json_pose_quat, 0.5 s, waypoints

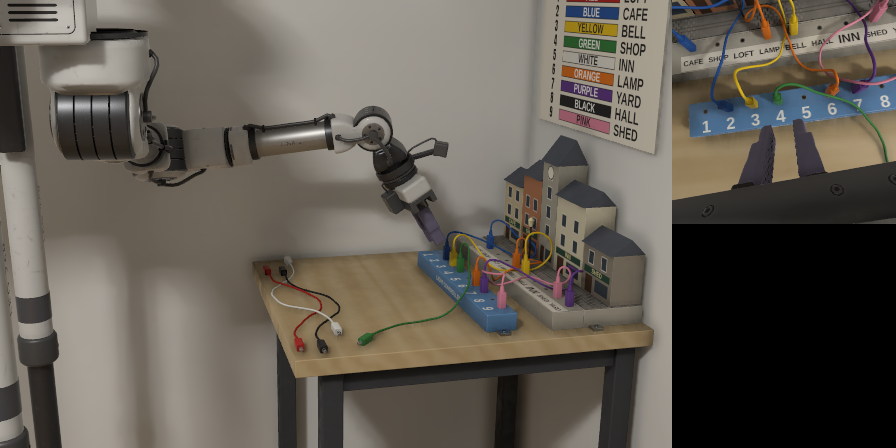R 778 287 103, 51 0 -86, 8 -99 5, 21. Base. Camera 318 -1146 517, 19 95 -25, 98 -19 0
{"arm": {"position": [0.778, 0.287, 0.103], "rotation": [0.015, 0.963, 0.048, 0.264], "gripper": 0.021}, "base": [0.000, 0.000, 0.000]}

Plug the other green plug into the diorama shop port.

{"arm": {"position": [0.708, 0.208, 0.104], "rotation": [0.090, 0.978, 0.188, 0.000], "gripper": 0.032}}
